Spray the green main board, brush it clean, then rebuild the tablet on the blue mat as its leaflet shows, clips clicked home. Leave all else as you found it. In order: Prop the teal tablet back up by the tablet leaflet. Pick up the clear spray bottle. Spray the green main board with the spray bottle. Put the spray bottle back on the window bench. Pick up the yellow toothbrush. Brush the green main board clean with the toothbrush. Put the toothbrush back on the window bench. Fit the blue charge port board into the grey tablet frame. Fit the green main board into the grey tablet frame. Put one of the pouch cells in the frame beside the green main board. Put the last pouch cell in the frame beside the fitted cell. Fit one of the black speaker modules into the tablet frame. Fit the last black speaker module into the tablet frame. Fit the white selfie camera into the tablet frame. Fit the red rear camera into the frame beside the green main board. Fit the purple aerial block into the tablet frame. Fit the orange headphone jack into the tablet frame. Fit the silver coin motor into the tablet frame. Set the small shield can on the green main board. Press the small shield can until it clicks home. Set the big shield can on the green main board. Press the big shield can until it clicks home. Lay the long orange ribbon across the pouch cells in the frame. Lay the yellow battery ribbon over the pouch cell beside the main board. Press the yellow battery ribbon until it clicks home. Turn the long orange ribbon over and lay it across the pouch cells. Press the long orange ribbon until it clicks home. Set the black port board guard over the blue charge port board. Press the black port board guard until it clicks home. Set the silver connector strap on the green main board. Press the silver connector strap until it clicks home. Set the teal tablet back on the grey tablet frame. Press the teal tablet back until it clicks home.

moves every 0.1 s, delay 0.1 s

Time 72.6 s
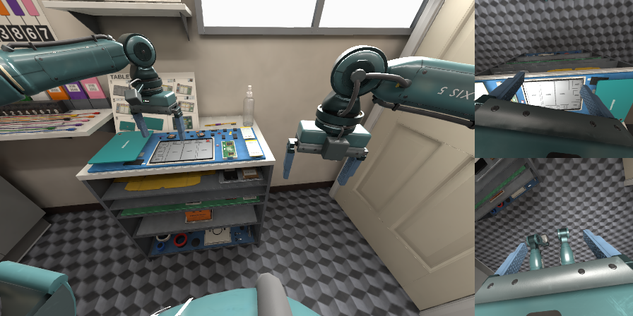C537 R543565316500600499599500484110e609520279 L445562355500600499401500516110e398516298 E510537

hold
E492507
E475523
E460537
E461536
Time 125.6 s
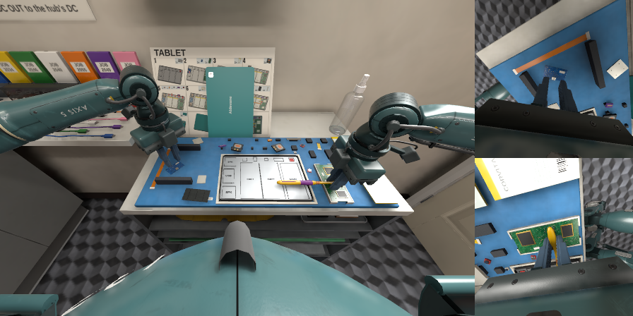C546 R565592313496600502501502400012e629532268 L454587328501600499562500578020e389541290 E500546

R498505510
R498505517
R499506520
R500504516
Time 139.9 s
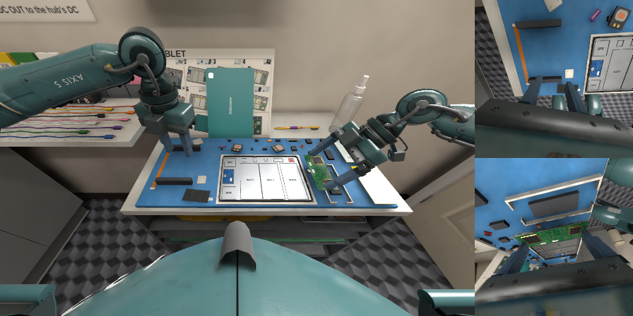C546 R551584320443582500501500400104e631539264 L464572323499600499596501472045e396532295 E500546

R470515498e493501519
R482517499e495501512
R492512499
hold
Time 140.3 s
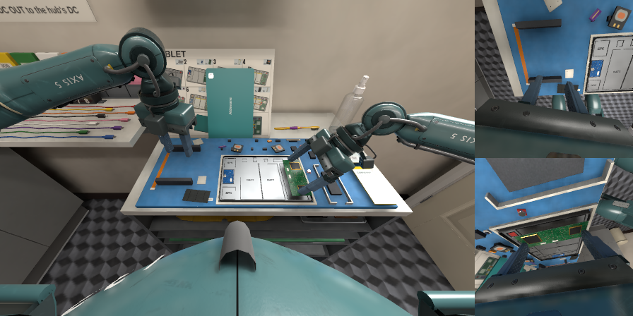C546 R540590320443582500501500400104e628539270 L464573323499600499596501472045e396532295 E500546

hold
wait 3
R500499501
hold
hold
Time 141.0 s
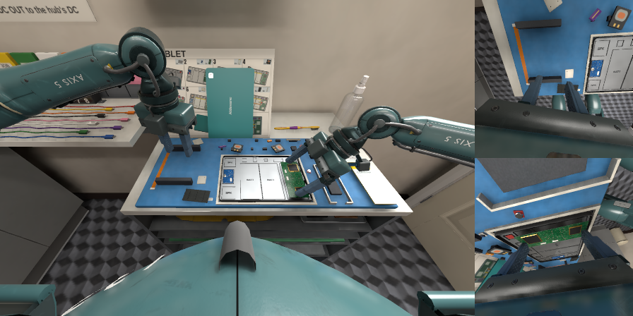C546 R539591319443582500501500400104e628539270 L464572323499600499596501472045e396532295 E500546

hold
R501502500
R500504501500501500500
R500504501
R500504500
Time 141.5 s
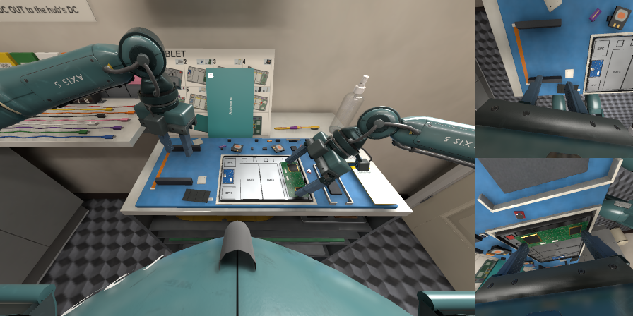C546 R539591320443582500500500400104e628540270 L464572323499600499596501472045e396532295 E500546

R500504500
R500504500
hold
hold
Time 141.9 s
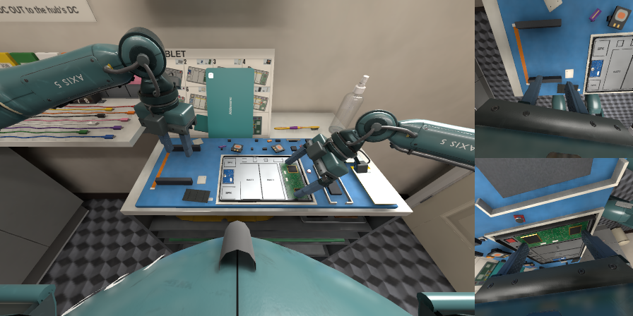C546 R539593320443582500500500400104e628540270 L464572323499600499596501472045e396532295 E500546

R500500499
R500498498499499499500
hold
hold
R499501500
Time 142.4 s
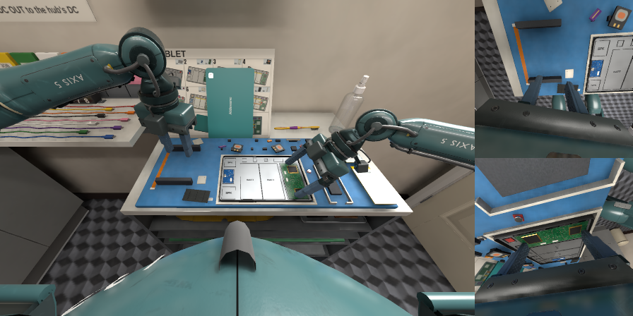C546 R539592319443582499501500400104e628540271 L464572323499600499596501472045e396532295 E500546

R499503500
hold
R500501500500500501500
hold
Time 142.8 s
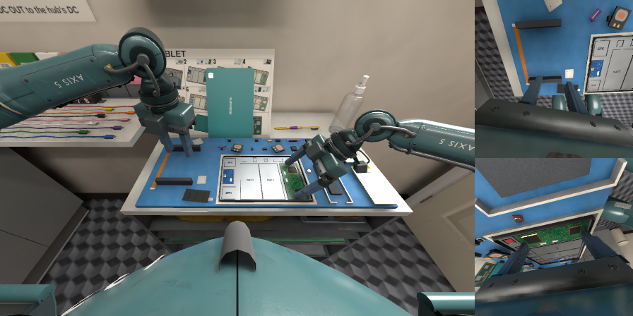C546 R539593319443582499501500400104e628540271 L464572323499600499596501472045e396532295 E500546

hold
R500501500500500500510
R500501500500500500505
hold
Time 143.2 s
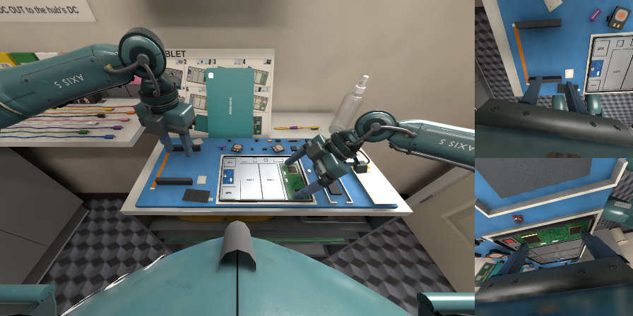C546 R539593319443582499501499400108e628540271 L464572323499600499596501472045e396532295 E500546

hold
R500499500
R500493500
R501485500501499500492
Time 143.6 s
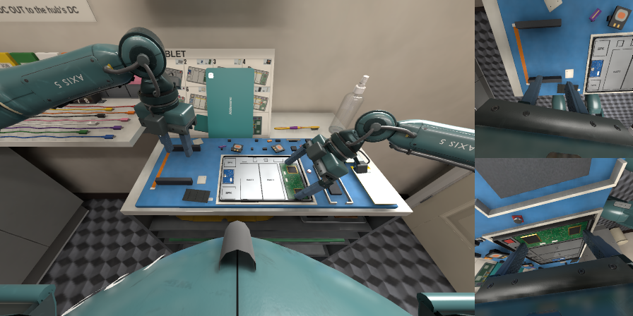C546 R539592319443582499501499400109e628540270 L464572323499600499596501472045e396532295 E500546

R510479499504491500500
R520478497507482499488
R531482496510474498500
R538486495512468496487
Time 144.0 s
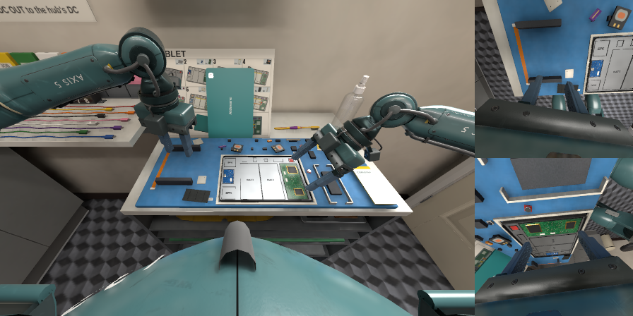C546 R547583318444583494524509403089e630538267 L464572323499600499596501472045e396532295 E500546

R543491495513465494500
R544495496514464492490
R544498496514464491500
R545499496514465489497
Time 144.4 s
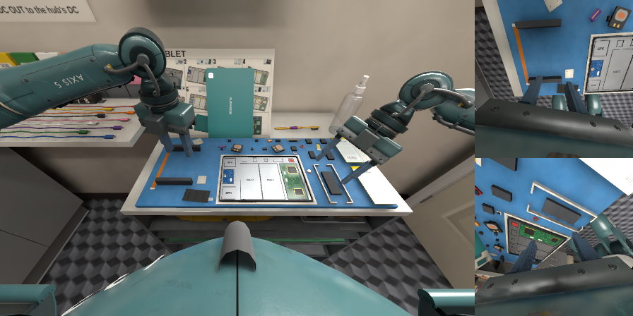C546 R565580316458590486569522431070e631538262 L464572323499600499596501472045e396532295 E500546

R546501497514466486500
R546503498514467484500
R546506499513468483500
R543508500513471483500
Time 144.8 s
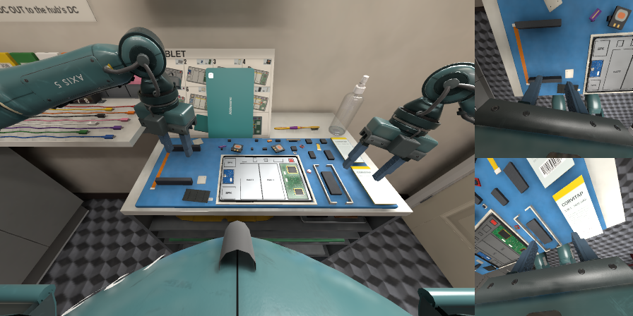C546 R584581316484598491596514476067e633538256 L464572323499600499596501472045e396532295 E500546

R533510501510478486500
R522511501506486490500
R511508500503493495500
hold
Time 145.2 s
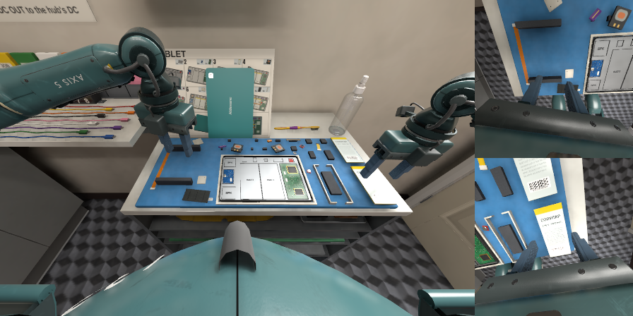C546 R594585316499600500600501500067e634538252 L464572323499600499596501472045e396532295 E500546

hold
hold
R499510501
R498519500
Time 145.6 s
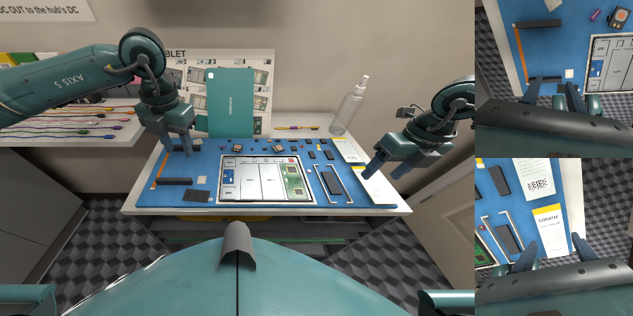C546 R595587316499600500600501500067e635539251 L464572323499600499596501472045e396532295 E500546

R498519500
R499512500
R500506500
hold
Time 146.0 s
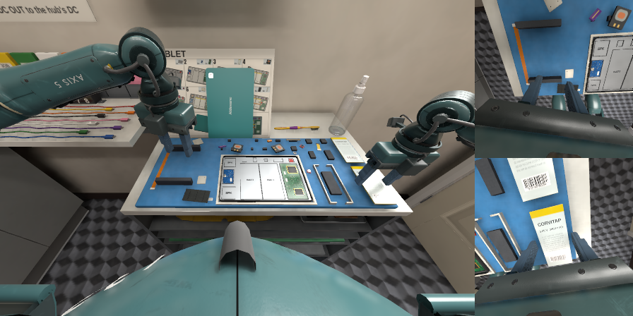C546 R594593316499600500600501500067e635539251 L464572323499600499596501472045e396532295 E500546

hold
R500500500500500500481
hold
hold
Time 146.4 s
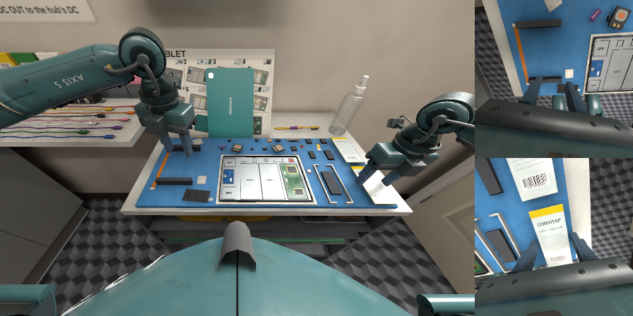C546 R594593316499600500600501500060e635539251 L464572323499600499596501472045e396532295 E500546

hold
hold
R500500500500500500492
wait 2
R500494500
R498487500
R486483501e498494510 Le501500500
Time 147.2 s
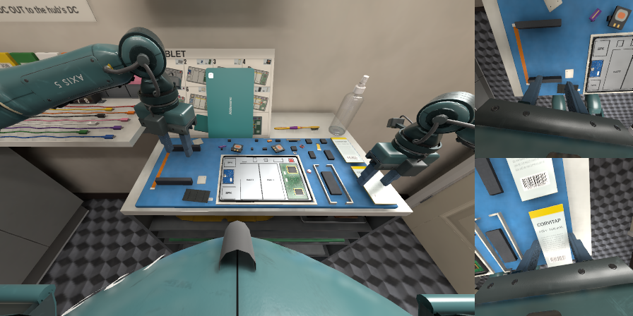C546 R594592316499600500600501500055e635539251 L464572323499600499596501472045e396532295 E500546

R472484502e495492519
R458487503
R449492503
R445495504
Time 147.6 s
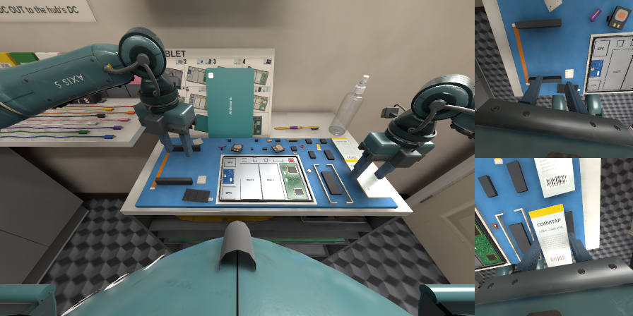C546 R584585316500600500600500500055e633537258 L464572323499600499596501472045e396532295 E500546

R444498504
R444500504e474493545
R444501503
R444503504
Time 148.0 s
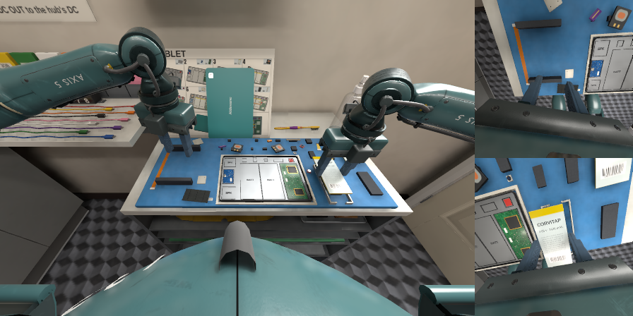C546 R557584318500600500600500500055e620534282 L464572323499600499596501472045e396532295 E500546

R445505504500500500500
R446508504
R450511503
R462514502e471503522
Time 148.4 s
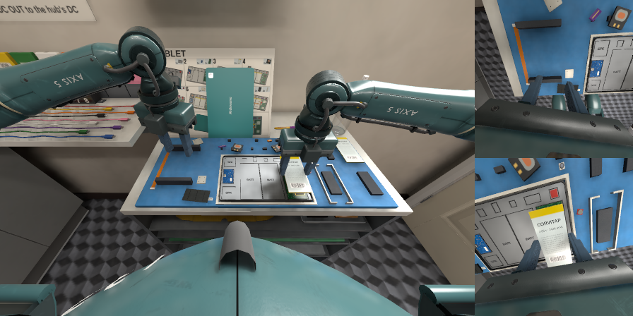C546 R536586319501600500600499500055e608534295 L464572323499600499596501472045e396532295 E500546

R478513502e482501512
R491508501e492503505
R497503500e499502501
hold
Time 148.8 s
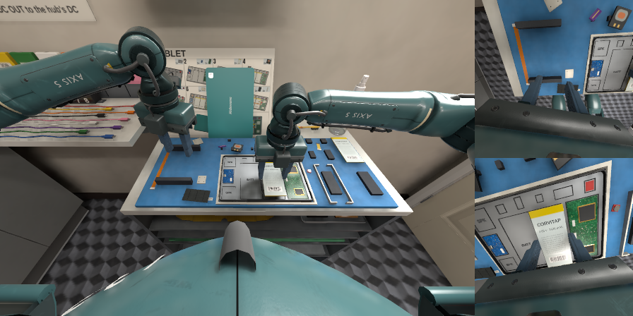C546 R525591320501600500600499500055e598535302 L464572323499600499596501472045e396532295 E500546

hold
R500501500501500500500
R500503500501500501500
R500504499
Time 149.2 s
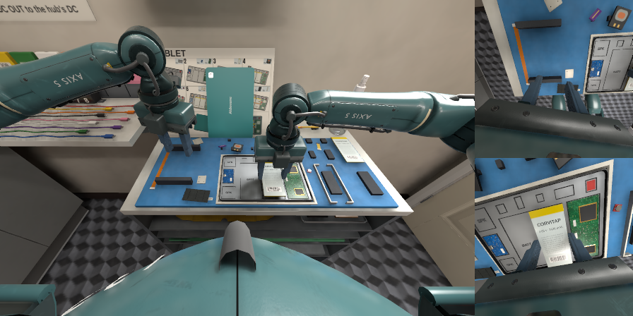C546 R524592320500600501600500500055e598535302 L464572323499600499596501472045e396532295 E500546

R500504500
R500504500
R500504500
hold
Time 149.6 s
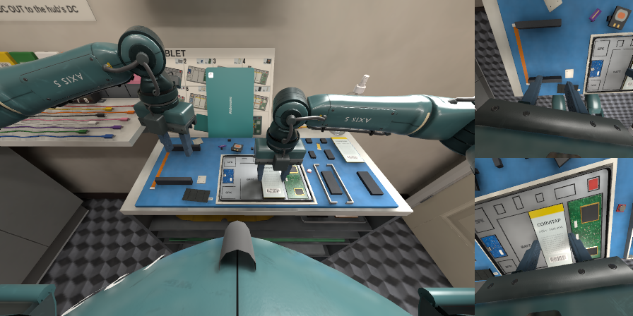C546 R524593319499600501600501500055e599536302 L464572323499600499596501472045e396532295 E500546

hold
R500501500501500500510
R500501500501500500506
hold
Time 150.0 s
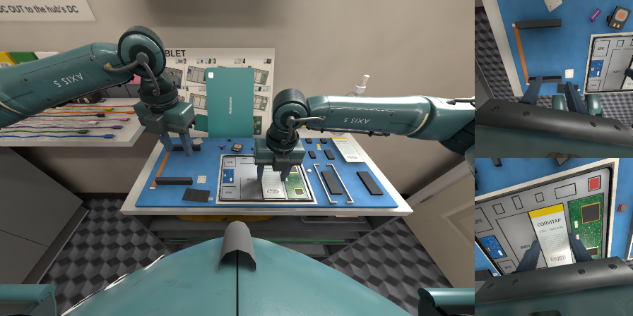C546 R524594319499600501600501500060e599536302 L464572323499600499596501472045e396532295 E500546

hold
R500499500
R500493500
R502485501
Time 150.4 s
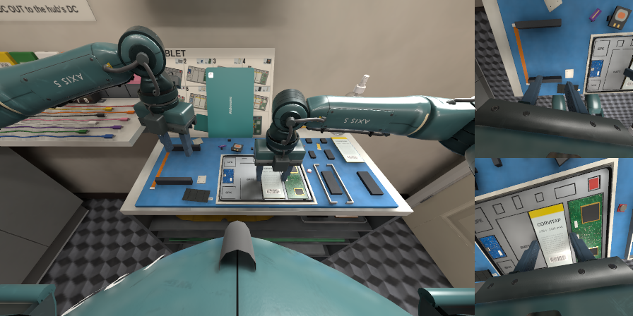C546 R524593319500600501600500500061e598536302 L464572323499600499596501472045e396532295 E500546

R512480506
R525478511500500500503
R539481518
R549485522499500500504
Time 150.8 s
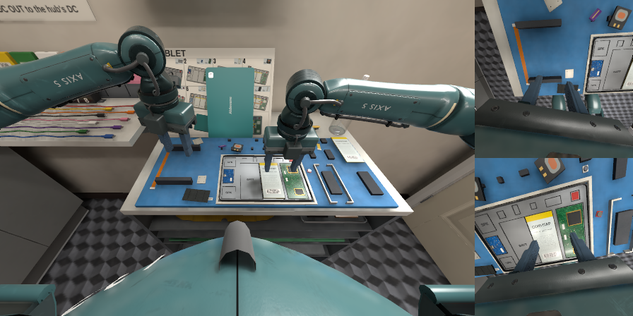C546 R534584324500600502600500500064e606533297 L464572323499600499596501472045e396532295 E500546

R555490525
R557493525
R556495525e522500477
R557497525e517498480
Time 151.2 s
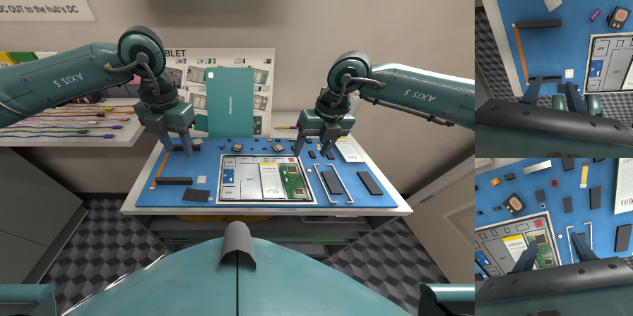C546 R555581333499600501600501500066e615533289 L464572323499600499596501472045e396532295 E500546

R556499525
R556501525
R555503525500499499500
R551507523
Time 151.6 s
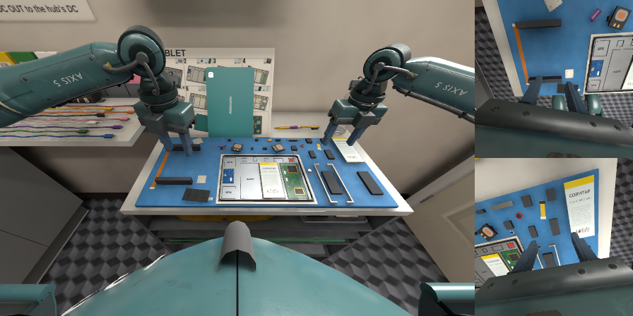C546 R582581346499600500600501501066e621534281 L464572323499600499596501472045e396532295 E500546

R538510517500500499500
R524512511
R511508506
R503503502
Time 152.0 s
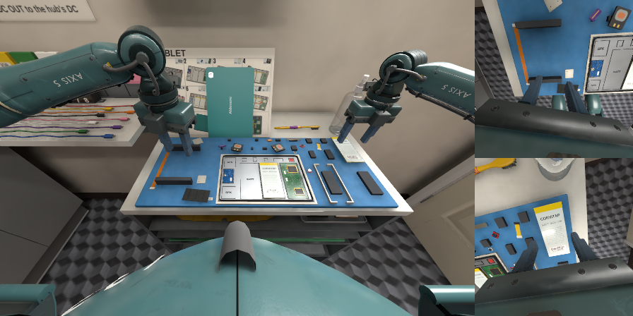C546 R593585351500600500600500501066e622535280 L464572323499600499596501472045e396532295 E500546

hold
hold
hold
hold
R499510500
